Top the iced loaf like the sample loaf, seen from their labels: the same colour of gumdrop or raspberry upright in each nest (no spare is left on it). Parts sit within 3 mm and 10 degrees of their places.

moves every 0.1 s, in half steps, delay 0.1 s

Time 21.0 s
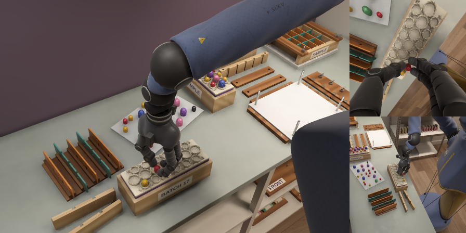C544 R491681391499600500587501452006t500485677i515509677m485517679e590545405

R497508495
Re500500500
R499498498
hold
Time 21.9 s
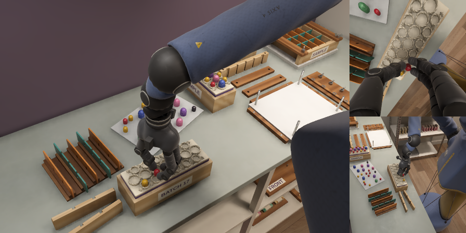C544 R491684391500600500588500452006t500485677i515509677m485517679e588546406

R497514499
R499510498
R498506497
hold
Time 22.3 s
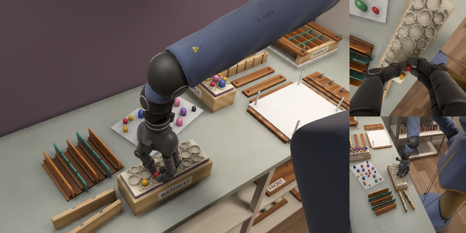C544 R490687391500600500588500452006t500485677i515509677m485517679e586548407

hold
R499498498
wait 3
Rt500501500m500498499
Rt500501500m500499500
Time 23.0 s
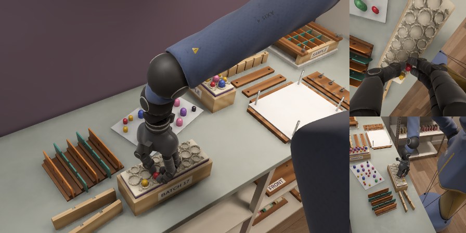C544 R490688391500600500588500452006t500485677i515509677m485517679e586548407

Rt500498500i500502500m500502500
Rt500497500i500503500m500503500
Rt500496500i500505500m500504500
Rt500496500i500508501
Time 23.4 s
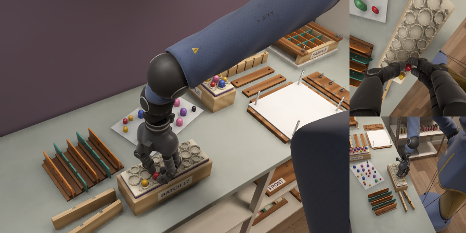C544 R490688391500600500588500452009t500483677i515511677m485519679e586548407

Rm500500499
hold
Ri500503500
hold
Ri500501500
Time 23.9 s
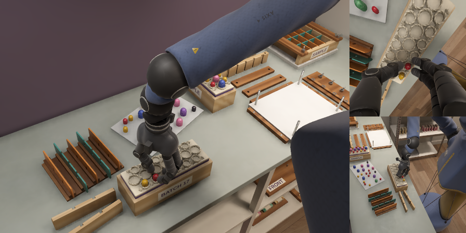C544 R490688391500600500588500452018t500479677i515519678m485520678e586548407

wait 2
R499484498
R497470502
R496460521500506500500
R494462545500514500500
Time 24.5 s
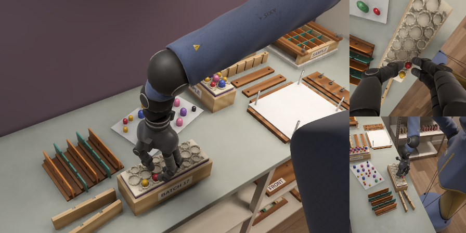C544 R490685392500600500588500452018t500479677i515520678m485520678e587547406

R489476578500524500500e511502503
R486494600500532500500e500516512
R485506610502538499500e494528522
R485516610502542499500e488538528
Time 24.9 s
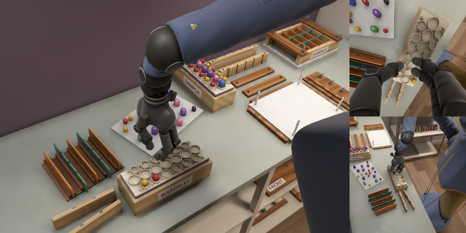C544 R488680408500600499578500437018t500479677i515520678m485520678e590547407

R485528599502540499500e485544530
R488540583503534501500e480548530
R490548563503528501500e482548529
R494552545503522501500
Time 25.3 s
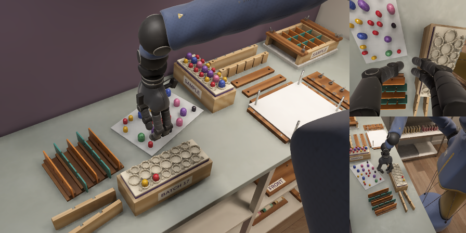C544 R486684428500600499559499419018t500479677i515520678m485520678e587556413

R497548527503512501500
R496540514503506501500
R498528504
R497518499502500499500
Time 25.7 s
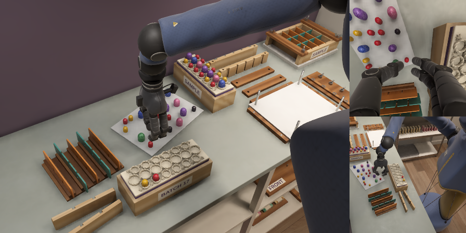C544 R485696438500600499547500412018t500479677i515520678m485520678e584564418

R498508497
hold
hold
hold
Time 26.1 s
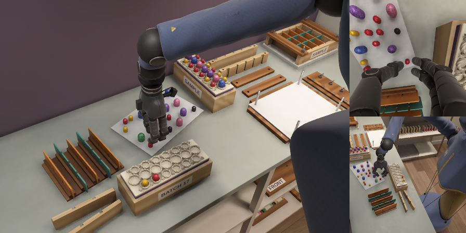C544 R485699438500600500547500412018t500479677i515520678m485520678e584566418

hold
R499510498
R499522498
R499528498
R499530498
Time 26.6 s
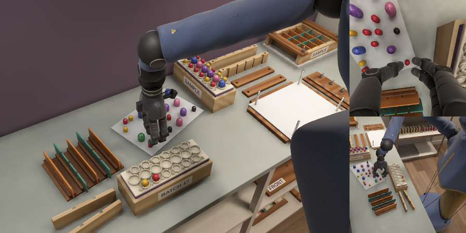C544 R485702438500600500547500412018t500479677i515520678m485520678e583568419

R499526498
R499520498e494512506
R499512498
R498506497
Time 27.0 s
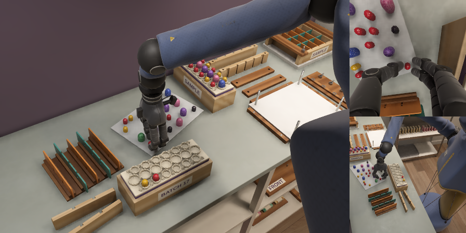C544 R485708439500600500547500412018t500479677i515520678m485520678e582571421

R499502498
hold
hold
hold
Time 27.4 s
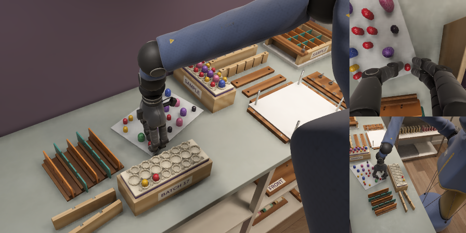C544 R485709439500600500547500412018t500479677i515520678m485520678e582572421

hold
Rt500506500i500495500m500495500
hold
Rt500506500i500495500m500495500
Rt500501500i500495500m500499500
Ri500495500
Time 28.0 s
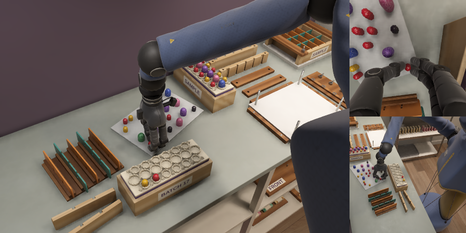C544 R485709439500600500547500412010t500483677i515516678m485517678e582572421

Ri500494499
Ri500494499
Rt500504499i500499500m500497499
Ri500501500
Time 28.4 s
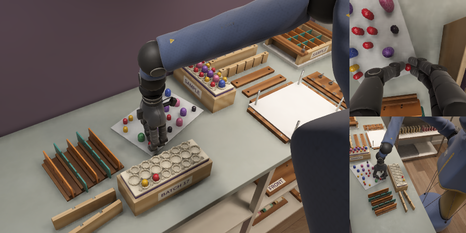C544 R485709439500600500547500412007t500483677i515509678m485517679e582572421

Rt500504499i500501500m500496499
hold
hold
R498494497
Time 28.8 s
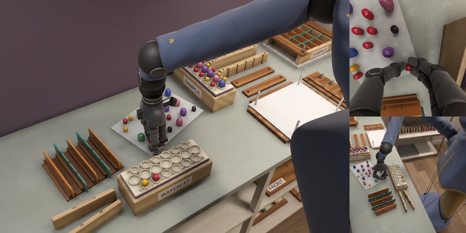C544 R485709439500600500547500412006t500485677i515509678m485517679e582572421

R498488497
R499478498
R499466498
R500444493500496500500
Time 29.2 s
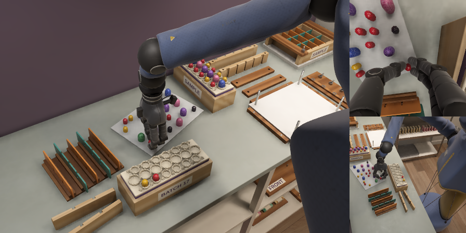C544 R485706439500600500547500412006t500485677i515509678m485517679e582570421

R502426483500488500500
R507412464500478500500e518440467
R515408443500468500500e525430460
R523420420500462500500e531436461
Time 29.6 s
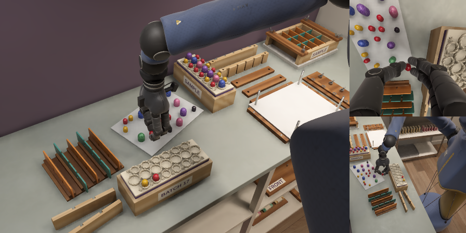C544 R486689433499600500558501418006t500485677i515509678m485517679e586560415

R527442403499458498500e532446468
R529468398499460498500e527462475
R526486402497464499500e524474482
R524498413497472499500
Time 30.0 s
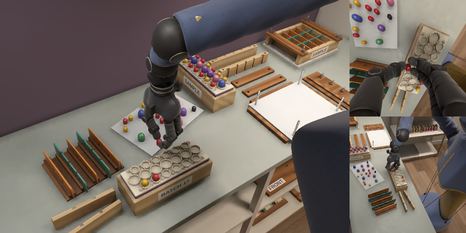C544 R493679413499600501579501439005t500485677i515509678m485517679e594547407

R519504425497478499500
R515510443499486498500
R510516457499494498500
R506516474
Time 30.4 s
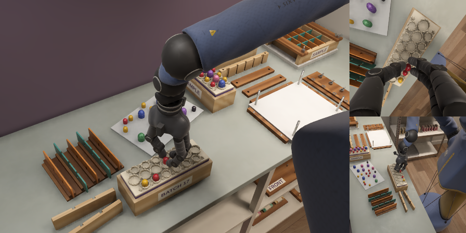C544 R497680399500600501587501451005t500485677i515509678m485517679e596544405

R500514488
R500508496
hold
R498498497
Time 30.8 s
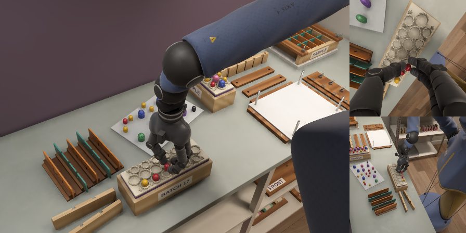C544 R498683396500600500587500451005t500485677i515509678m485517679e596545406

hold
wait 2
R497508499
R496516498e494508506
R496518498
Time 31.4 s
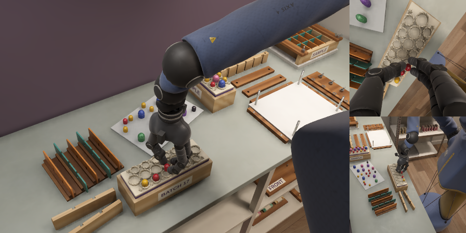C544 R498683396500600500587500451005t500485677i515509678m485517679e595546407

R498514497
R498510497
R499506498
hold
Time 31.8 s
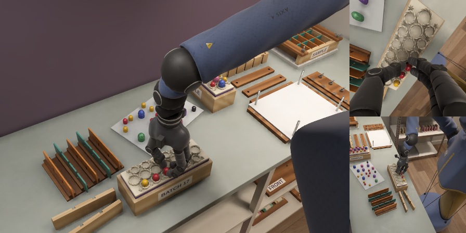C544 R498687396500600500587500451005t500485677i515509678m485517679e594548408

hold
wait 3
Rt500501499m500498499
Rt500501500m500499500
Rt500498500i500502500m500502500
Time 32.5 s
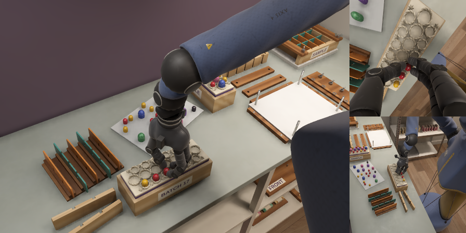C544 R498688396500600500587500451005t500485677i515509678m485517679e594548408

Rt500497500i500503500m500503500
Rt500496500i500505500m500504500
Rt500495500i500508500m500504500
Ri500507500m500501499
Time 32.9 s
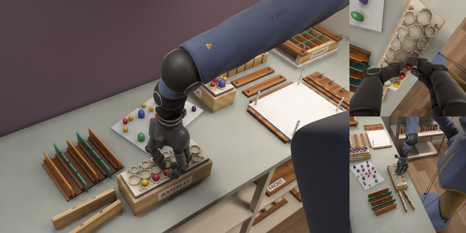C544 R498688396500600500587500451011t500482677i515512678m485520679e594548408

Rt500498499m500499499
Ri500503500
hold
hold
hold
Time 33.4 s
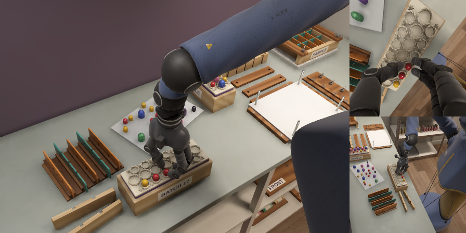C544 R498688396500600500587500451019t500478676i515519678m485520678e594548408

R499482498t500501500
R498464504
R496456525500506500500
R496458553500514500500e520490495
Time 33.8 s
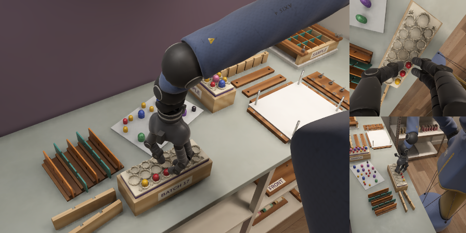C544 R498683397500600500587500451018t500479676i515520678m485520678e595546406

R494470589500526500500e514502504
R492484615500534500500e506516515
R492496627500540500500e499528522
R492502627502544499500e491532524
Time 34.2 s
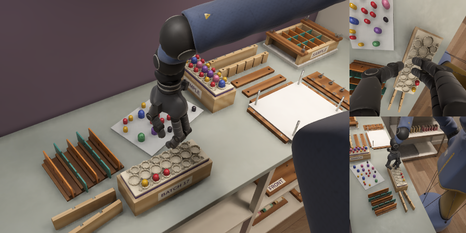C544 R496678419500600499575500434018t500479676i515520678m485520678e598546407

R494512626502544499500e484540528
R493520624503544501500e476546530
R491532613503540501500e472552532
R494542602503536498500e468556532
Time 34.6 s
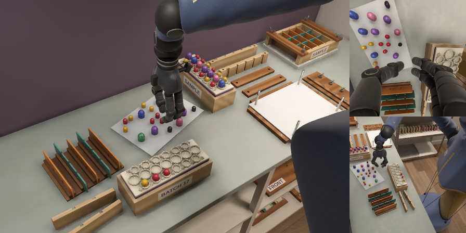C544 R495681447500600499549499413018t500479676i515520678m485520678e595554413

R495550584503530498500e471556530
R495554563504524500500e477554527
R497550539503514501500e483544523
R496544521503508501500
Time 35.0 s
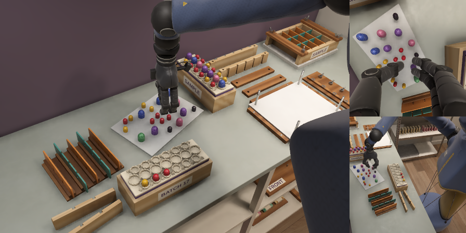C544 R494691463500600499531499405018t500479676i515520678m485520678e589565419

R496530509
R498520501
R498508497
R498502497
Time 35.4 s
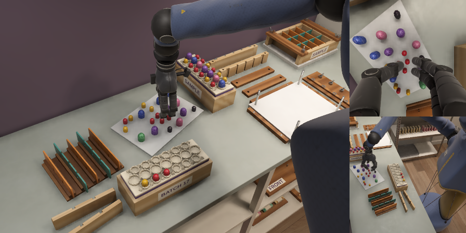C544 R494699467500600500527500404018t500479676i515520678m485520678e588570421

hold
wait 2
R499510498t500501500m500499500
R497522499t500502500i500499500m500498500
R497528499t500501500i500499500m500499500
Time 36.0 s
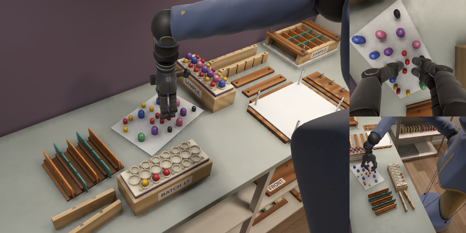C544 R494699467500600500528500404018t500479676i515520678m485520678e588571422

R497530499t500501500m500498500
R498526497t500499500m500499500
R498520497
R499512498
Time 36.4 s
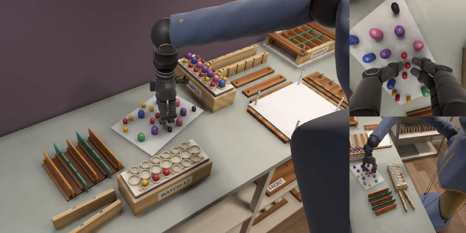C544 R494707467500600500527500404015t500481676i515519678m485518678e587576424

R499508498
hold
hold
hold
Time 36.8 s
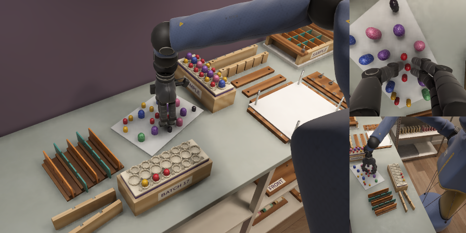C544 R494709467500600500527500404016t500480676i515519678m485518678e587577424

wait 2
Rt500504500i500496500m500495500
hold
R500496496t500504500i500496500m500495500
Rt500499500i500496500m500500499
Ri500496500m500500499
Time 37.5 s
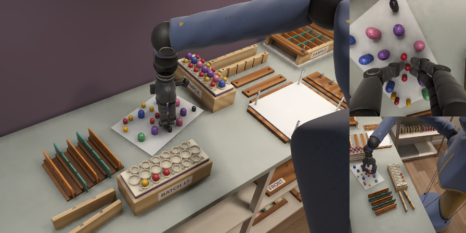C544 R494709467500600500528500404010t500482676i515516678m485515678e587577424

Ri500496501
Ri500496500
Ri500495500
Rt500502499i500499499m500499500
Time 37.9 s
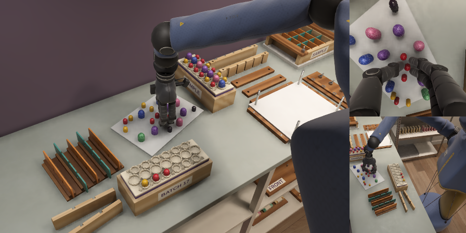C544 R494709467500600500528500404010t500481676i515511678m485516678e587577424

Rt500503499i500500499
Rm500498500
hold
hold
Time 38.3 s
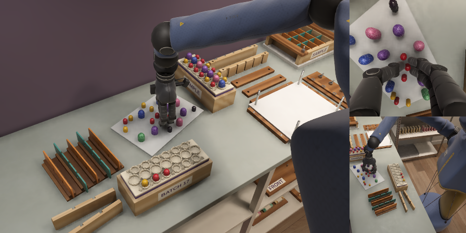C544 R494709467500600500528500404007t500482676i515509677m485516678e587577424

hold
R499494498
R499488498t500501500
R498476497
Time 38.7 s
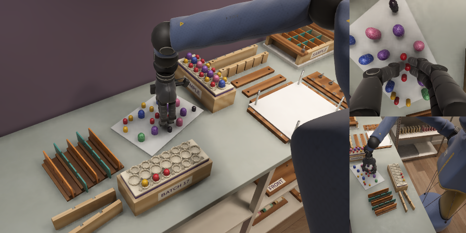C544 R494709467500600500528500404007t500482676i515509677m485516678e587577424

R497462495500498500500
R500440488500494500500m500498499e502464483
R503422473500488500500
R506414443500478500500
